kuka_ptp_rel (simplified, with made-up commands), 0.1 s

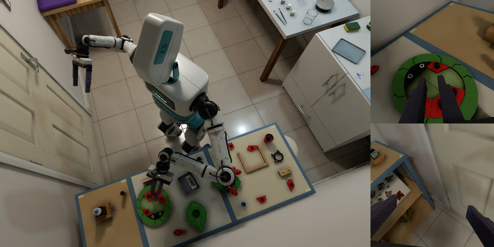R joints -27 54 68 125 -83 89 11, 368 -429 233, 68 34 -65, 12 -93 -36, 128. L joints 65 57 -83 129 20 -89 -86, 518 276 81, 72 26 -65, 34 -94 1, 21. Torso joints 382. Base. Camera 458 495 1339, -26 -28 -92, -67 74 -3

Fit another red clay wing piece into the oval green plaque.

L: PTP_REL {A1 -0.03, A2 2.21, A3 1.17, A4 1.33, A5 1.58, A6 -2.34, A7 1.70}
